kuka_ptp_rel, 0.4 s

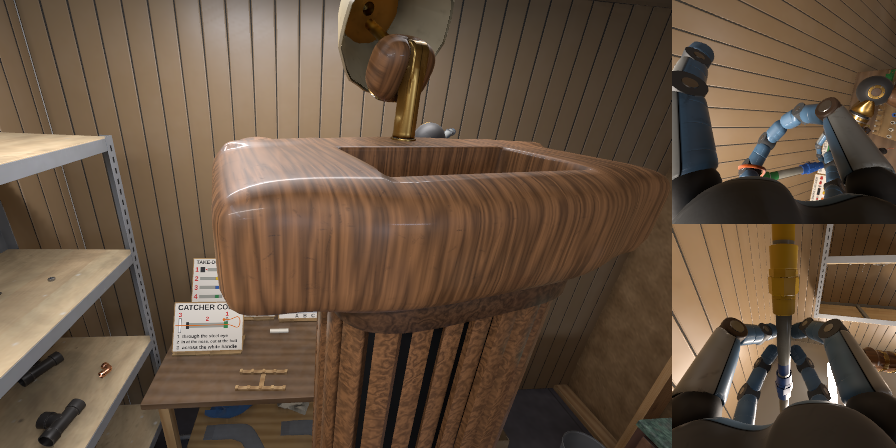R joints 78 8 -51 120 93 -83 -100, 612 -233 633, 52 85 0, -60 37 71, 30, tips 0 -25 178, 25 0 178, 0 25 178, -24 -1 178. L joints -18 83 -64 119 24 -106 132, 459 -386 918, 71 -59 -38, -70 -59 -40, 0, tips 0 7 163, 121 0 174, 0 -8 162, -121 0 174. Torso joints 745. Base. Camera -453 298 1127, 86 -33 -39, -33 -94 5

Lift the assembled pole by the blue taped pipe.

R: PTP_REL {A1 -0.16, A2 0.43, A3 -0.18, A4 0.15, A5 1.06, A6 -1.05, A7 -0.02}
R: GRIP(15.5)
L: PTP_REL {A1 1.96, A2 1.76, A3 4.35, A4 0.41, A5 6.60, A6 1.01, A7 -3.35}
